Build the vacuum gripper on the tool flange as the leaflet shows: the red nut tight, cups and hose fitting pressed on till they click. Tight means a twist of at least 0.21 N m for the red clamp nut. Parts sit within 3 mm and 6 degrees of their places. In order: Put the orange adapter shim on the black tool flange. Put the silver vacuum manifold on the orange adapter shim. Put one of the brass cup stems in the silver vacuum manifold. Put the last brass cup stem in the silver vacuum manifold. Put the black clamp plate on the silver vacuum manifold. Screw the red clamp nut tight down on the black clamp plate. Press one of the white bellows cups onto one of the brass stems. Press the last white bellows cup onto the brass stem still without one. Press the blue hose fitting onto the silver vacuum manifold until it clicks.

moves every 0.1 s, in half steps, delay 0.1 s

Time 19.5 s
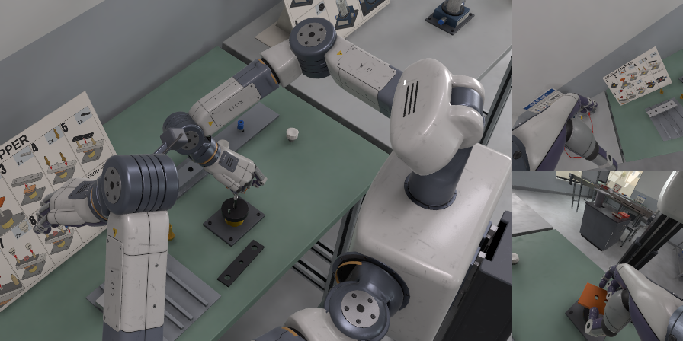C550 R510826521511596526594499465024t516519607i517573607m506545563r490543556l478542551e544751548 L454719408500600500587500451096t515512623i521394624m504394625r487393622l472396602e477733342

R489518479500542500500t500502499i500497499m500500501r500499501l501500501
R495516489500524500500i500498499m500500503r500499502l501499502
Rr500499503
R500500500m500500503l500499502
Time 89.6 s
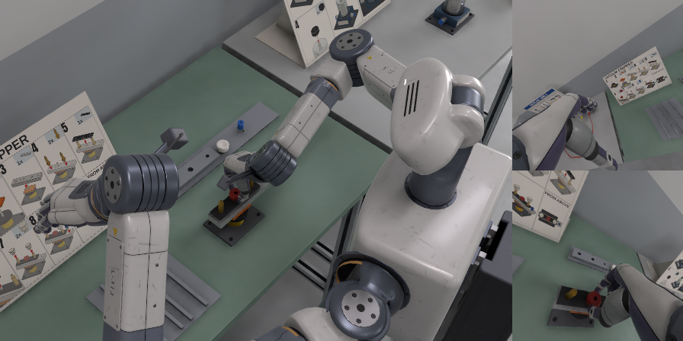C550 R507829515499600498459501591013t514527624i515565626m507545563r490543556l478542551e568767561 L454719408500600500587500451096t515512623i521394624m504394625r487393622l472396602e477733342

R499500498503594496500e423476461
R500500500501552497500
R500500500
hold
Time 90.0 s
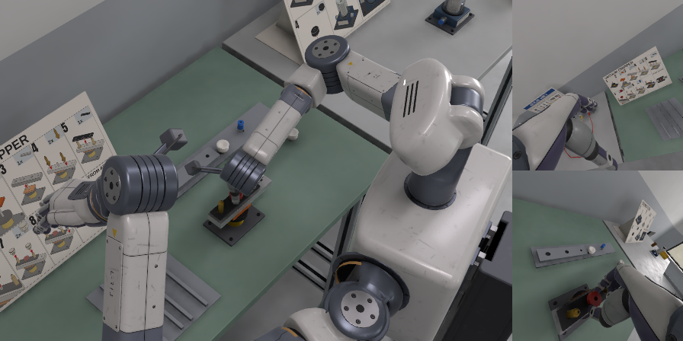C550 R507829515499600500510500599013t513527624i515565626m507545563r490543556l478542551e555766553 L454719408500600500587500451096t515512623i521394624m504394625r487393622l472396602e477733342

hold
Rt504513497i502487496
Rt501505499i501496499
Rt500499500i500501500
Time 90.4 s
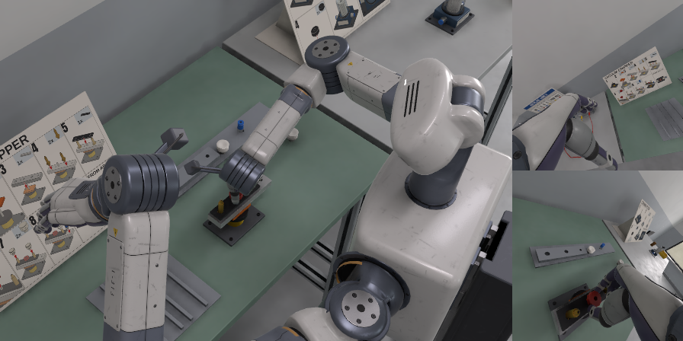C550 R507829515500600500510500599013t514527624i515565626m507545563r490543556l478542551e554766553 L454719408500600500587500451096t515512623i521394624m504394625r487393622l472396602e477733342

Rt500497500i500503500
Rt500495500i500505500
Rt501495500i500506500m500499505r500500503l500498504
Rt501497500i500504500m500500506r500499504l500499503
Rt501500500m500500507r500498507l501498506
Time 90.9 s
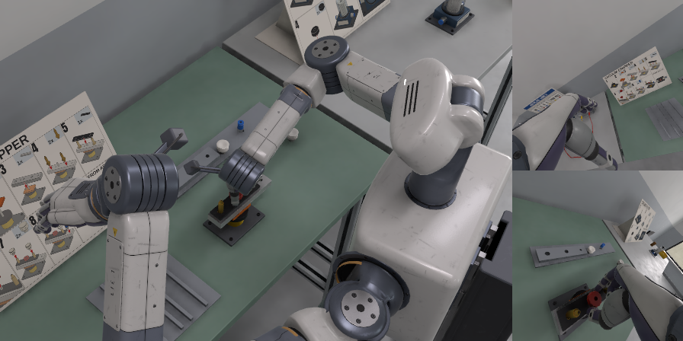C550 R507829515500600499510501599022t514521624i515572626m507544565r490542558l478541553e554766553 L454719408500600500587500451096t515512623i521394624m504394625r487393622l472396602e477733342

R500500500500494500500t501501500m500500506r500499504l501499504e496486500
R500498500502456499500m499499505r500501504l500500503e504454516
R498494501502416499500i500499500m499500502r500500502l500500502e521432532
R500492500500394500500m500500502r500500502
